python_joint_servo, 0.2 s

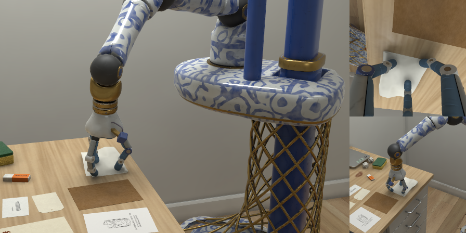R joints -68 72 29 57 -38 61 70, 173 591 776, 9 -5 -99, 86 50 5, 58, tips 0 -36 146, 32 18 146, -33 19 146. Torso joints 538. Camera -562 1726 1362, 41 -86 -32, -90 -44 2
arm.servo_j([-1.194, 1.255, 0.498, 0.998, -0.662, 1.069, 1.214])
arm.gripper.move(0.058)
arm.move_thumb(0.000, -0.036, 0.146)
arm.move_index(0.032, 0.018, 0.146)
arm.move_middle(-0.033, 0.019, 0.146)
torso.move(0.538)

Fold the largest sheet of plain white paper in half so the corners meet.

arm.servo_j([-1.203, 1.258, 0.488, 1.000, -0.666, 1.067, 1.231])
arm.gripper.move(0.066)
arm.move_thumb(0.000, -0.042, 0.147)
arm.move_index(0.036, 0.021, 0.147)
arm.move_middle(-0.034, 0.020, 0.146)
